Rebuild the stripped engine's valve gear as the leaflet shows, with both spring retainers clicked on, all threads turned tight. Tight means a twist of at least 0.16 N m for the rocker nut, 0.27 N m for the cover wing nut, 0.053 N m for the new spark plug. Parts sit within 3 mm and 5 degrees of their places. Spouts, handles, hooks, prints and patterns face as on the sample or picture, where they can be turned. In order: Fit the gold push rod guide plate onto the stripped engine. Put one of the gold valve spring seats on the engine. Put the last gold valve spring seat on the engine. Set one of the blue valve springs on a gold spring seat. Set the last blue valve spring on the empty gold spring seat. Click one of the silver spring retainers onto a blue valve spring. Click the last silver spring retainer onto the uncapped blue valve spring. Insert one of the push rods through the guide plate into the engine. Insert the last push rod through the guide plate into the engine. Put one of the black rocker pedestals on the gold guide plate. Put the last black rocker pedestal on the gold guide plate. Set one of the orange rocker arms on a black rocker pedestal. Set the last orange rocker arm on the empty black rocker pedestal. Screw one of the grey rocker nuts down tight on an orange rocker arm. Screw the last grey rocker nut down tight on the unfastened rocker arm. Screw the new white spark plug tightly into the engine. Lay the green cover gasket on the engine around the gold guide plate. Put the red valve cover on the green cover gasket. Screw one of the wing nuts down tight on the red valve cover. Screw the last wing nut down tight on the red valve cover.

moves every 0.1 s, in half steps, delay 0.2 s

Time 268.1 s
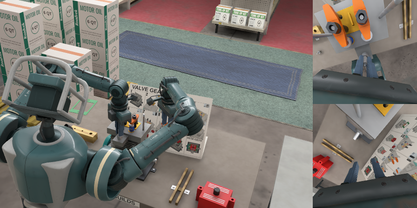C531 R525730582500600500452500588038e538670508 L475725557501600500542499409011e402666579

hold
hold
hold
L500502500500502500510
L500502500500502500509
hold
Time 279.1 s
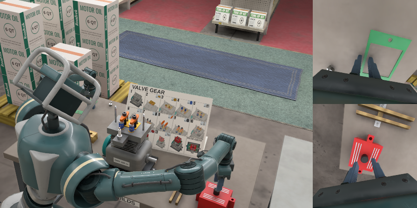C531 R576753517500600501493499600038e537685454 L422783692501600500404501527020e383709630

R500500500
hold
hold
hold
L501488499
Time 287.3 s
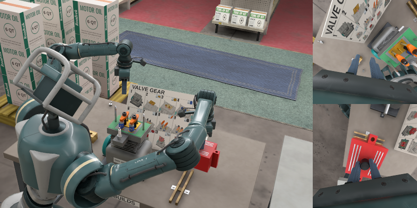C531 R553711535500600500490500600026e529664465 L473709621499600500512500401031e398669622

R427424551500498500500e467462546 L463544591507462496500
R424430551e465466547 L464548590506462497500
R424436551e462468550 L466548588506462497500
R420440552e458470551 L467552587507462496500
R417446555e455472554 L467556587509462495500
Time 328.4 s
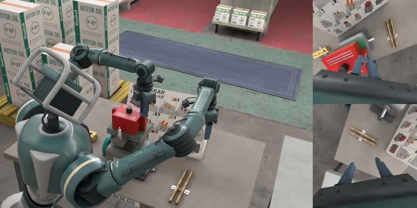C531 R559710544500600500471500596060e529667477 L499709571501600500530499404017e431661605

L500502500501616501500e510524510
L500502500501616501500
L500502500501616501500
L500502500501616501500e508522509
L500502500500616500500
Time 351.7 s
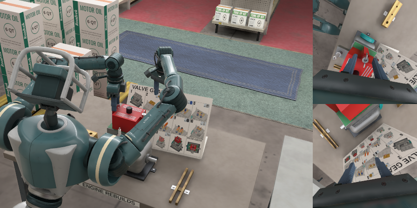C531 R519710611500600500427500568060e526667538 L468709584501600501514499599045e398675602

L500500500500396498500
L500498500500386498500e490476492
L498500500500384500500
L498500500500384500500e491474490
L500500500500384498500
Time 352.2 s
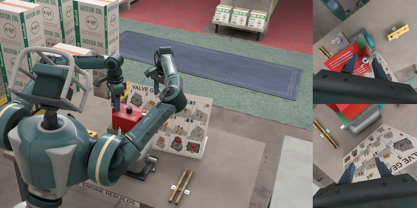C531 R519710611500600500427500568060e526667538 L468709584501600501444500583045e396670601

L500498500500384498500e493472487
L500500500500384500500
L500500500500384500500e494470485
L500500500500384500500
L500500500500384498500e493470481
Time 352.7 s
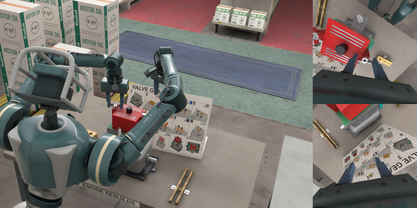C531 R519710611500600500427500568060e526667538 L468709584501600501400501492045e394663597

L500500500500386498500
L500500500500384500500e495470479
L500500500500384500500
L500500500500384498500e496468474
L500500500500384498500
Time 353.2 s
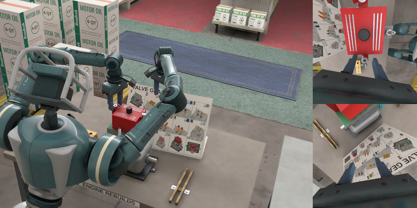C531 R518710611500600500427500568060e526667538 L468709584501600501457501410045e393656592

L500498500500384498500e499468469
L500498500498384500500
L500500500498384500500e502468467
L500500500500384500500
L500498500501384498500e500484482
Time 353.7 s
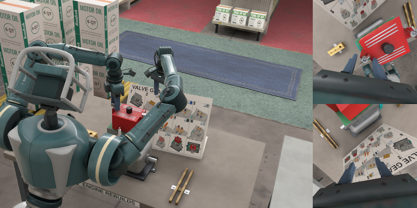C531 R519710611500600500427500568060e526667538 L468709584501600500556500417045e393648585

L500500500500384498500e498500499
L498500500500384498500e499504504
L500500500500384500500e500502502
L500500500500386500500e501498498
L500500500500386500500e500498498
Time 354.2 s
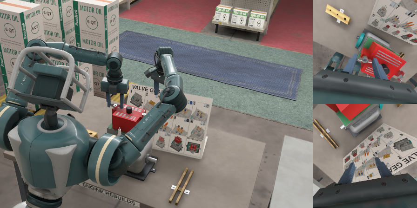C531 R519710611500600500427500568060e526667538 L468709584501600501600499508045e392646583

L500500500500384498500
L500500500500384498500
L500500500500384500500e506474459
L500500500500408500500
L500500500500454500500
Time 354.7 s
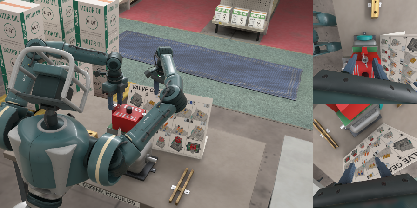C531 R519710611500600500427500568060e526667538 L468709584501600500544499590045e393643578

hold
L500500500500500500500
L500500500500500500460
L500500500500500500460
L500500500500500500460
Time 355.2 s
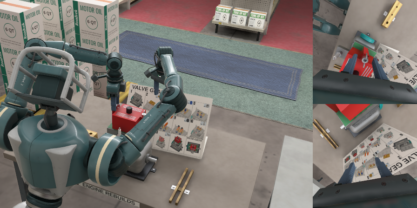C531 R519710611500600500427500568060e526667538 L468709584501600500514499599045e394642575

L500500500500500500464
hold
hold
hold
hold
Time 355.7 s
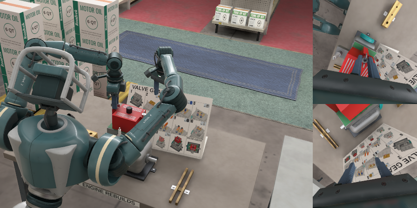C531 R519710611500600500427500568060e526667538 L468709584501600501514499599017e394642575

L500500498500526500500
L500500498500570500500e494514524
L500500498500604500500
L500500498500616500500e495528540
L500500498500616500500
L500500498500616502500e498530535
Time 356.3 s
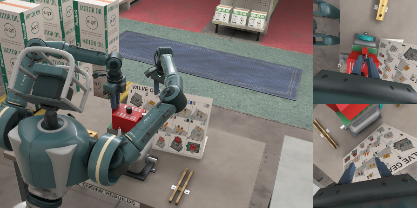C531 R519710611500600500427500568060e526667538 L468709584501600501562499579017e392646582

L500500498500616502500
L500500498500616500500e501530531
L500500498499618502500
L500500498500616502500e504530526
L500500498500616502500
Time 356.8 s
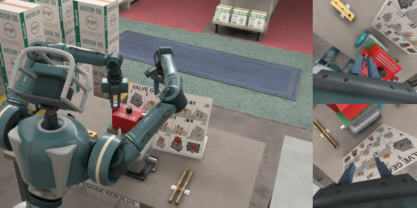C531 R519710611500600500427500568060e526667538 L468709584501600501599499486017e392654591

L500500498500616502500e505530521
L500500498499616502500
L500500498500616502500e506528517
L500500498500616502500
L500500498500616502500e508526515
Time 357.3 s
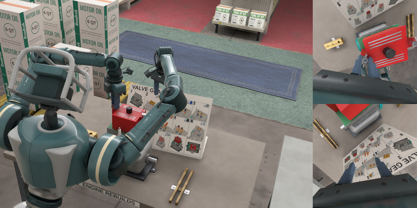C531 R519710611500600500427500568060e526667538 L468709584501600500537500407017e393662596

L500500498500618502500
L500500498500616502500e507524513
L500500498500616502500
L500500498500616502500e508524508
L500500498500616500500
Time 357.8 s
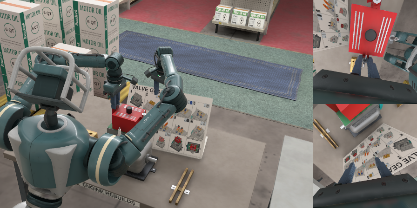C531 R519710611500600500427500568060e526667538 L468709584501600500438501421017e395669600

L500500498500616500500e506520507
L500500498500616502500e502500500
L500500498500616502500e502498500
L500500498500618502500e500500500
L500500498500618502500e500500500
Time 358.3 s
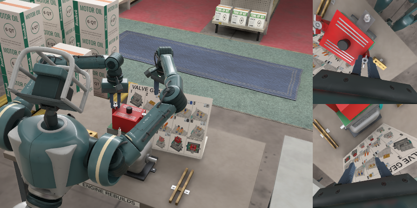C531 R518710611500600500427500568060e526667538 L468709584501600500401501514017e396672601

L500500498500616502500
L500500498500616502500e507516504
L500500498500616502500
L501500498500616502500e507514502
L501500498500592502500
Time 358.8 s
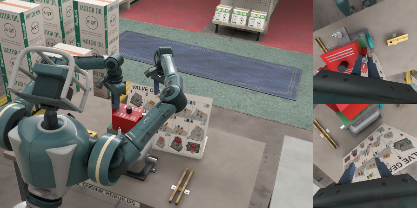C531 R519710611500600500427500568060e526667538 L468709584501600500463500593017e397675602

L501500498500548500500
hold
hold
L501500498500500500528
hold
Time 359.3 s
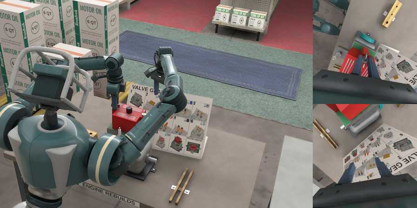C531 R519710611500600500427500568060e526667538 L468709584501600500514499599017e398677603

L500500500500498500500
hold
hold
hold
L500500500500492500500
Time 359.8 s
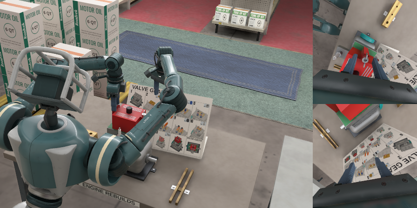C531 R519710611500600500427500568060e526667538 L468709584501600500514500599045e398677603

L500500500500454500500
L500500500500412500500e493484496
L500500500500388500500e485458487
L500500500500384498500e484452483
L500500500500384498500
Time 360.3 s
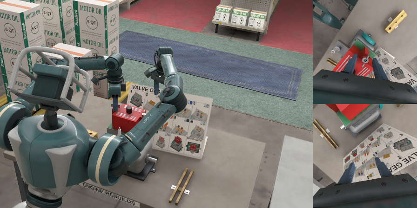C531 R519710611500600500427500568060e526667538 L468709584501600500472500596045e397673601

L500500500500384500500e491474490
L500500500500384500500
L500498500500384500500e492470485
L500500500500384500500
L500500500500384500500e494472483
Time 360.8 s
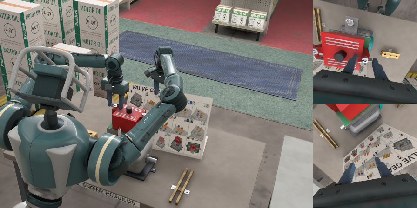C531 R519710611500600500427500568060e526667538 L468709584501600500403501524045e394665598

L500500500500384498500
L500500500500384498500
L498500500500384500500
L500500500500386500500e497474480
L500500500500384500500
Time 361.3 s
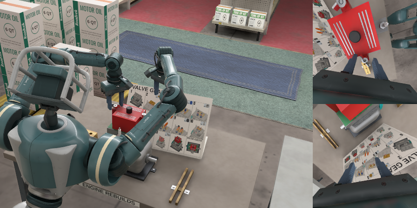C531 R519710611500600500427500568060e526667538 L468709584501600500431501428045e393659594

L500500500500384500500e498468474
L500500500500384498500
L500498500500384498500e497468470
L500500500500384500500
L500498500500386500500e502470465
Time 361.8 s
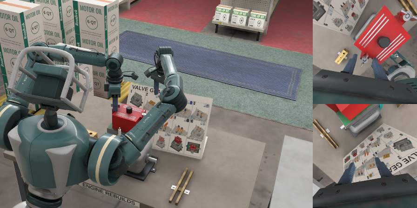C531 R519710611500600500427500568060e526667538 L468709584501600501528500404045e392651588

L500500500500384498500
L500500500500384498500e499488488
L500500500500384500500e500500502
L500500500498384500500e500500502
L500500500500384498500e500498498
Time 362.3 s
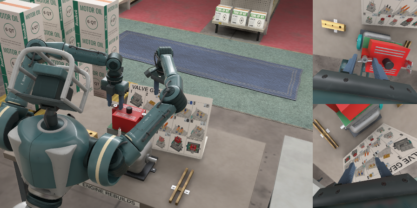C531 R518710611500600500427500568060e526667538 L468709584501600501597499476045e393646582

L500500500500384498500e498500500
L498500500500384500500
L500500500500384500500
L500500500500384500500
L500500500500392498500e506476459
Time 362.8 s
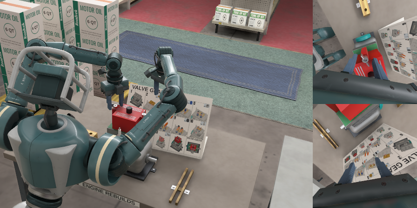C531 R519710611500600500427500568060e526667538 L468709584501600500569499572045e393644580

L500500500500432500500
L500498500500474500500
hold
L500500500500500500460
L500500500500502500460
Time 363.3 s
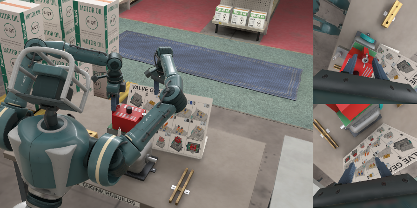C531 R519710611500600500427500568060e526667538 L468709584501600500514500599045e394641574

L500500500500502500460
L500500500500500500467
hold
hold
L500500498500508500500
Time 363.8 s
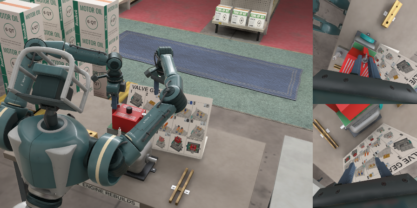C531 R519710611500600500427500568060e526667538 L468709584501600500514499599018e394641574

L500502498500546500500
L500502498500590500500e494520534
L500502498500612500500
L500502498500618502500e495528540
L500502498500618502500
